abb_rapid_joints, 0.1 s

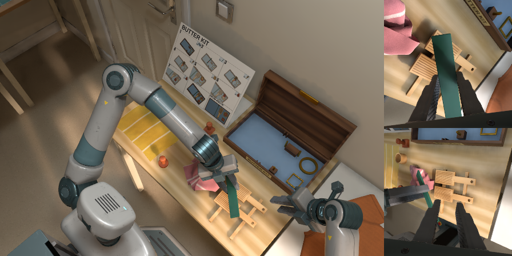R joints 146 62 -119 100 -36 87 -141, 489 -306 238, 0 54 -84, 0 -84 -54, 30. L joints 135 10 -108 112 -61 47 -38, 466 -139 129, 17 -37 -91, 72 -59 37, 32. Torso joints 453. Base. Camera 74 -357 1259, 36 38 -85, 70 -71 -2
T_ROB_R: MoveAbsJ [145.8,61.9,-119.4,100.1,-36.4,86.7,-141.2], vmax, fine, tool0;
T_ROB_R: g_MoveTo 30.0;
T_ROB_L: MoveAbsJ [135.2,9.7,-107.8,111.7,-60.7,47.1,-38.3], vmax, fine, tool0;
T_ROB_L: g_MoveTo 31.9;
Set_torso [453.1];
Set_base [0.0,0.0,0.0];

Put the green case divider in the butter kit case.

T_ROB_R: MoveAbsJ [141.7,59.5,-118.4,105.5,-34.1,75.0,-138.8], vmax, fine, tool0;
T_ROB_L: MoveAbsJ [126.8,18.8,-103.8,112.0,-65.5,44.4,-60.9], vmax, fine, tool0;
T_ROB_L: g_MoveTo 22.1;
Set_base [0.0,-0.1,0.0];
